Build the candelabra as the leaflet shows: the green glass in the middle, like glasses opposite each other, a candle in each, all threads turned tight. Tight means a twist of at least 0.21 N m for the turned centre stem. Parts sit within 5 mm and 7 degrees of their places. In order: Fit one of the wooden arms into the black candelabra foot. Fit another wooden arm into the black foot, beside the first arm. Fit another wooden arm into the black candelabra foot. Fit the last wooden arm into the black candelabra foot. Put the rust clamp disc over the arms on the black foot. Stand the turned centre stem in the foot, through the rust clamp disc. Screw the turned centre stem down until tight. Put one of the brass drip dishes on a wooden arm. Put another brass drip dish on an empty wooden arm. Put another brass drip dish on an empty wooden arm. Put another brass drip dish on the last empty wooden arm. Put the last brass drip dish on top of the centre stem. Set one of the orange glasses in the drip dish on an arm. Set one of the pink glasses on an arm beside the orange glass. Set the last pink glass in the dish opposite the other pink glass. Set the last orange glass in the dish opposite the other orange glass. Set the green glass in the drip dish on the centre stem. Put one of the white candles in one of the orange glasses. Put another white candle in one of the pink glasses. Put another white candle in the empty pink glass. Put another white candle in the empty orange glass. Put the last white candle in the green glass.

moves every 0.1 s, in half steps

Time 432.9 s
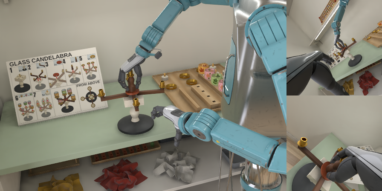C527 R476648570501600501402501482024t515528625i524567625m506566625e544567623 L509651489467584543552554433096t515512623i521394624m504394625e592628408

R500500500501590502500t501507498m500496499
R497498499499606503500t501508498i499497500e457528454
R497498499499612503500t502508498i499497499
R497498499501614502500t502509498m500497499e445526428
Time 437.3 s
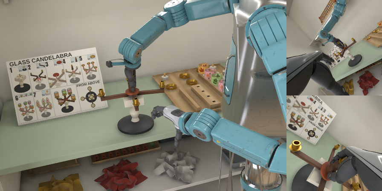C527 R476648570500600500497500600020t512529624i524565625m507564624e525582592 L509651489467584543552554433096t515512623i521394624m504394625e592628408

R497498502501584502500t502505499i500498500m500499500
R497498502501554502500t500499500i500501500m500501500
R498498504500510500500t500499500m500501500
R498500504500470500500t501498500i500502500m500502500
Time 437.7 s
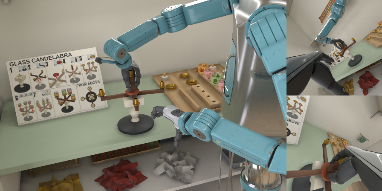C527 R476648570500600500545500589024t511527624i524566625m507565625e523584585 L509651489467584543552554433096t515512623i521394624m504394625e592628408

R498500501500432500500t501498500i500503500m500502500
R500500500500406500500t501496500i500505500m500505500e518478562
R500500500499394498500t502496500
R500500500499392498500m500504500e528464575
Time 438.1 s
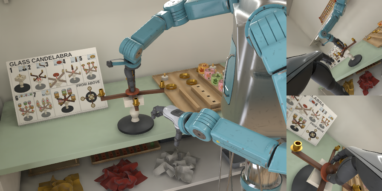C527 R476648570499600501493499600031t512523624i524570625m507569625e527580597 L509651489467584543552554433096t515512623i521394624m504394625e592627408

R500500500499390498500t502499500i500501500
R502500499500390500500
R502500499500390500500e552474576
R500500500499390498500t501502500i500498500m500499500
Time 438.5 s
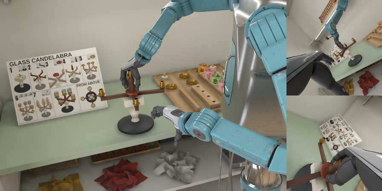C527 R476648570500600501422499563035t514522624i524571625m507572625e536574613 L509651489467584543552554433096t515512623i521394624m504394625e592628408

R500500500499390498500t501505500i500495500m500496500e551468558
R500502500499394498500
R498500501497418499500t500504500i500495500m500496500
R498498501498448501500t500504500i500501500m500496500
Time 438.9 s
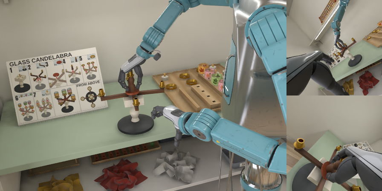C527 R476648570501600501401501488027t515526624i524567625m507568625e545568623 L509651489467584543552554433096t515512623i521394624m504394625e592628408

R498498501500490500500i500501500m500496500
R497500499500532500500t500499500i500499500m500501500
R497500499498570501500t500504499i499496499m500499499e482522483
R500500500498594501500t501510498i499494499m500497499
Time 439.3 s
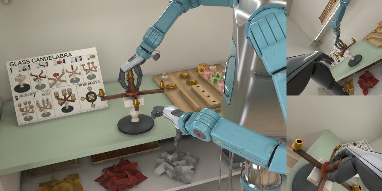C527 R476648570500600500400500500025t515527624i524567625m507567625e543570622 L509651489467584543552554433096t515512623i521394624m504394625e592628408

R500500500500606500500t501513496i499493498m499494498e451524448
R498500501500610500500t502512497
R497498499501612502500t503512497i499492498m500496499
R497498499503614501500t504512497e449528419
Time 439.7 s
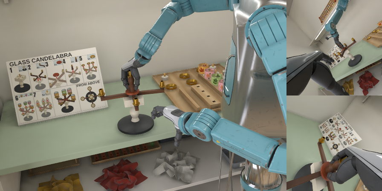C527 R476648570500600499423501564021t513528624i524565625m506564624e533576609 L509651489467584543552554433096t515512623i521394624m504394625e592628408

R497498499502612499500
R497498499500612500500t505513497
R497498502501612502500e470526422
R497498502501608502500t504511497i499495498m500498499
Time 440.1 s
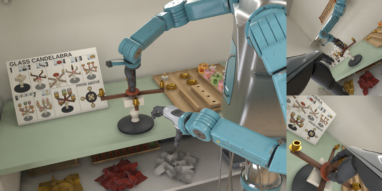C527 R476648570500600500497500600021t513528624i524564625m506564624e525582593 L509651489467584543552554433096t515512623i521394624m504394625e592628408

R498498501500584500500t502505499i500498500m500499500
R498498501500556500500t501500500i500501500m500501500
R498498501500530500500t500499500i500501500m500501500
Rt501498500i500502500m500502500
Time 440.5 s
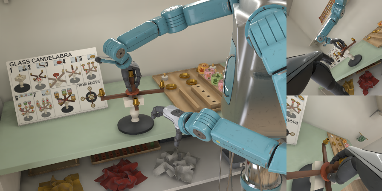C527 R476648570500600500550500586024t512526624i524566625m506565625e523585584 L509651489467584543552554433096t515512623i521394624m504394625e592628408

R498500501t501498500i500503500m500502500
Rt501496500i500505500m500505500
Rt502496500m500505500
Ri500503500
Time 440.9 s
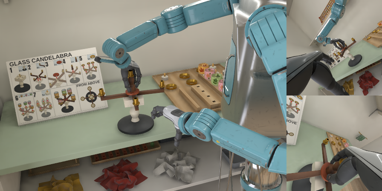C527 R476648570500600500551500586032t513522624i524570625m506570625e523585584 L509651489467584543552554433096t515512623i521394624m504394625e592628408

R500500500500492500500t502499500
R500500500500470500500m500501500
R498500501500444500500e506486536
R498500501500418500500
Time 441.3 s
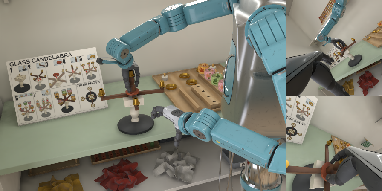C527 R476648570500600500530500595035t515521624i524572625m507571625e524584588 L509651489467584543552554433096t515512623i521394624m504394625e592628408

R500500500500400500500
R503500501500392500500e528472575
R503502501499390498500
R500500500499390498500e538464575
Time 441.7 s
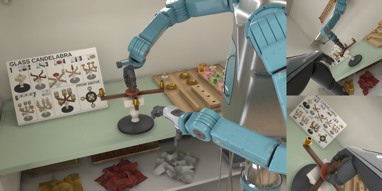C527 R476648570500600500454500589035t515521624i524572625m507572625e530578603 L509651489467584543552554433096t515512623i521394624m504394625e592627408

R500500500499390498500
R502500499500390500500
R502500499500390500500t500504500i500496500m500496500e555474565
R500500500499392498500t500505500i500495500
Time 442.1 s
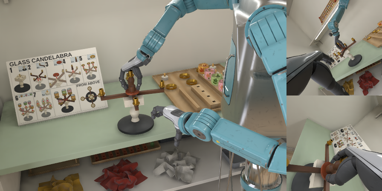C527 R476648570500600501407500535035t515522624i524571625m507571625e540572618 L509651489467584543552554433096t515512623i521394624m504394625e592628408

R498500501499404498500i500495500m500496500
R498500501498430501500t500504500i500495500m500496500e519474519
R498498501498468501500t500504500i499500500m500496500
R498498501499514498500t500499500m500499500
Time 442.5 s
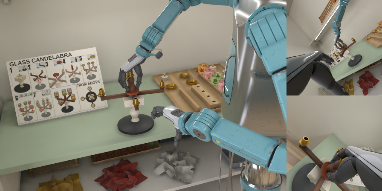C527 R476648570500600501403500474024t515527624i524566626m506566625e545567623 L509651489467584543552554433096t515512623i521394624m504394625e592628408

R498500501499552498500t500503499i499497499
R499500498500582500500t501508498i500493499m500497499
R497500499501602502500t501511497i500493498m500495498e459530457
R498500501501610502500t501509498i499495499e446522440
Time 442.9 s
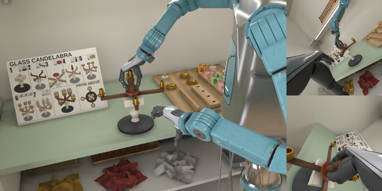C527 R476648570501600500404501529022t515528624i524565625m507566625e540572618 L509651489467584543552554433096t515512623i521394624m504394625e592628408

R498500501501612502500t502510498i499495499
R499498503501612502500t502511497m499495498
R499498503501612502500t502512497e456528422
R498500501502612499500i499495499
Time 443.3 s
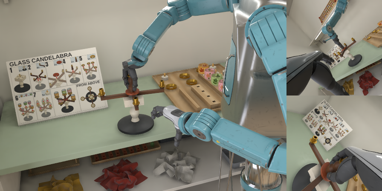C527 R476648570500600499457500590022t514527624i524564625m506565625e529578603 L509651489467584543552554433096t515512623i521394624m504394625e592628408

R498498501502610499500
R501498502501608502500t503513497i499494498m500495498e473524427
R501500502501596502500t502508498i499497499m500497499
R501500502500570500500t500501500i500499500m500499500
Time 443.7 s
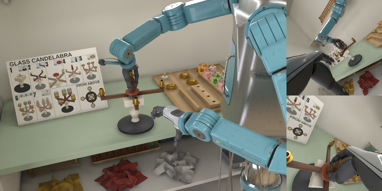C527 R476648570500600500534500594022t513528624i524564625m506565625e524584587 L509651489467584543552554433096t515512623i521394624m504394625e592628408

R501498502500532500500t500499500i500501500m500501500
R500498500502488499500t500499500i500502500m500502500
R498500501500448500500t500499500i500502500m500503500
R498500501500418500500t500498500i500503500m500503500e514480557
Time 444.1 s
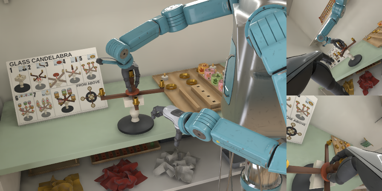C527 R476648570500600500537500593026t513526624i524566625m506567625e524584588 L509651489467584543552554433096t515512623i521394624m504394625e592628408

R501500502500400500500t500496500i500504500m500503500
R503500501500392500500
R500500500500388500500t501498500i500503500e534468578
R500500500499388498500t501500500m500501500
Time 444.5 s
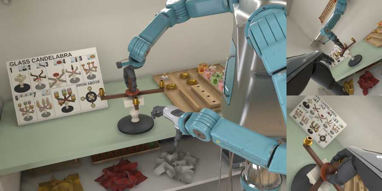C527 R476648570500600501454499589033t513522624i524570625m506570625e530578603 L509651489467584543552554433096t515512623i521394624m504394625e592628408

R502500499499390498500t501500500e549470578
R502502499499390498500t501500500m500501500
R500500500499390498500t501505500i499495500m500496500e552470564
R500500500499392498500i499494500
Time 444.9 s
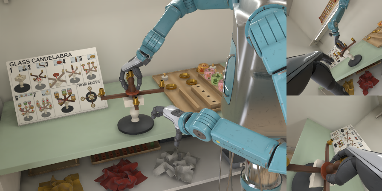C527 R476648570501600501403500525032t515523624i524570626m506570625e540572618 L509651489467584543551554433096t515512623i521394624m504394625e592628408

R500500500497404499500i500494500
R497498502498432501500t500504500i500499499m501496500e518472517
R498498501498468501500i500499499m501496500
R499500498500512500500t500501500m500496500
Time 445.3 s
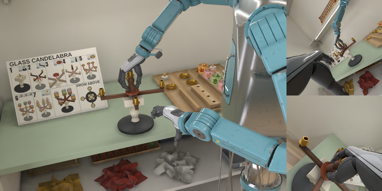C527 R476648570500600501403500474024t515527624i524568625m507566625e545567623 L509651489467584543552554433096t515512623i521394624m504394625e592628408

R500500500500552500500t500502500i500497500m500499500
R500500500498584501500t501508498i499495499m500498498
R497500499498602501500t502513497i499494499m500495498e459528457
R497500499500610500500
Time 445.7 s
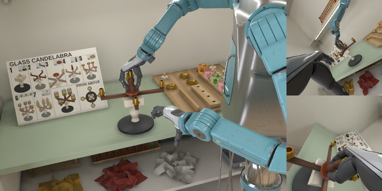C527 R476648570501600500404501528022t514528624i524566625m507565625e541572618 L509651489467584543552554433096t515512623i521394624m504394625e592628408

R497498499501614502500t503513497i499494499m499494499e443526427
R497498499501614502500m499495498
R497498499503614501500e452528419
R498498501503614501500t504513496
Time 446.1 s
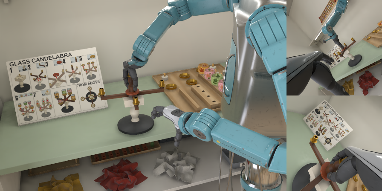C527 R476648570500600499447501585021t513528624i524565625m506564625e530579603 L509651489467584543552554433096t515512623i521394624m504394625e592628408

R497498502503614501500
R498498501501612502500e473520423
R498498501501598502500t505508498i500497499m500497499e476502432
R498498501500572500500t503501500i499500500m500499500
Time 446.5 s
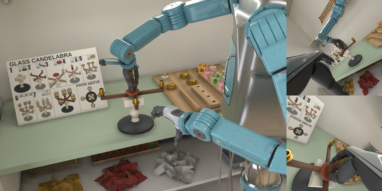C527 R476648570500600500532500595021t509528624i524565625m506564625e524583587 L509651489467584543552554433096t515512623i521394624m504394625e592628408

R498498501500544500500t503499501i500501500m500501500
R501500502502520499500t501499500i500502500
Rt501499500i500502500m500502500
Rt501498500i500503500m500502500
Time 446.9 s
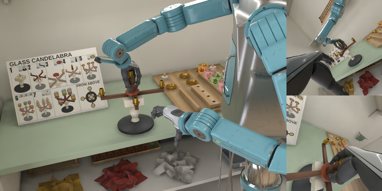C527 R476648570500600501551499586026t512525624i524567625m506566625e523584583 L509651489467584543552554433096t515512623i521394624m504394625e592628408

R500500500t502495500i500505500m500505500
Rt502496500
R500500500500488500500t502498500m500504500
R500500500500466500500
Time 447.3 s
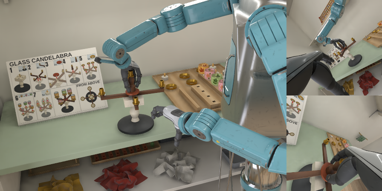C527 R476648570500600501547499588034t514521624i524571625m506571625e523583584 L509651489467584543552554433096t515512623i521394624m504394625e592628408

R500500500500438500500e509482541
R498500501498414501500t501500500
R500500500500398500500
R500500500499392498500e527468573
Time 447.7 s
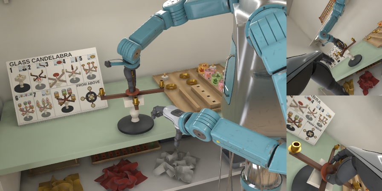C527 R476648570500600501489499599035t515521624i524571625m506572625e526579595 L509651489467584543552554433096t515512623i521394624m504394625e592628408

R500500500499390498500
R502500499499390498500e542466578
R502500499500390500500
R500498500500390500500e552470571
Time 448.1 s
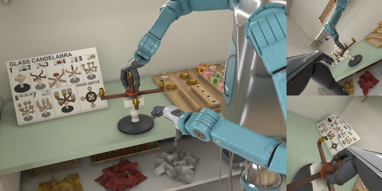C527 R476648570500600501419500559035t515521624i524571625m506572625e534572611 L509651489467584543552554433096t515512623i521394624m504394625e592627408

R500500500499390498500t500505500i500495500m501496500
R500500500499392498500
R500500500497408499500t500505500i500495500m500496500e531472530
R497498502498438501500t500504500i500495500m500495500
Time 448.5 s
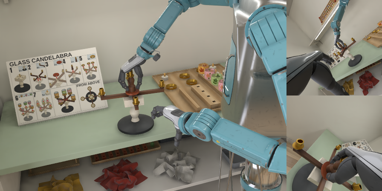C527 R476648570500600501401500485026t515526624i524567626m507568625e544567622 L509651489467584543551554433096t515512623i521394624m504394625e592628408

R497498502498478501500t500504500i500499500
R498500501500520500500t500499500m500495500
R500500500499558498500t500501500i499497500m500499500
R499500498500588500500t501506499i499494499m500498499e470526471
